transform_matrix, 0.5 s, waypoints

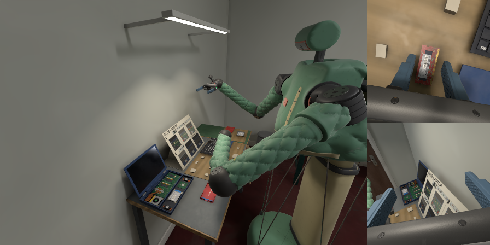R 635 -442 474, 62 77 -14, 78 -63 2, 110. L 542 -117 40, 31 -9 -95, -28 -96 0, 42. Base. Camera 583 939 771, 15 -91 -38, -99 -14 -6
right matrix: 0.074 0.778 0.624 0.635 0.124 -0.628 0.768 -0.442 0.990 0.021 -0.143 0.474; gripper: 0.110
left matrix: 0.909 -0.282 0.308 0.542 -0.268 -0.960 -0.088 -0.117 0.321 -0.002 -0.947 0.040; gripper: 0.042
base: 0.000 0.000 0.000

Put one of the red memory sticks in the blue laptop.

left matrix: 0.908 -0.282 0.309 0.542 -0.268 -0.959 -0.089 -0.117 0.322 -0.002 -0.947 0.027
